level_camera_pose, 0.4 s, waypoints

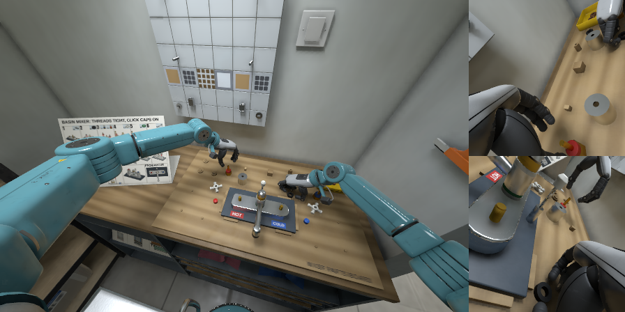R 235 565 376, 0 100 0, -80 0 60, 22, tips 17 21 107, 17 73 108, 6 44 74. L -28 485 496, 0 100 0, -78 0 -62, 42, tips 15 -18 124, 24 -75 125, 6 -75 125. Base. Camera 578, 0 67 74, 100 0 0
R559641344500600500420500560022t500500500i500500500m500500500 L493621374500600500422500438042t500500500i500500500m500500500 B500500500

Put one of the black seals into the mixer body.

R559642344500600500420500560018t500504500i500496500m500500499
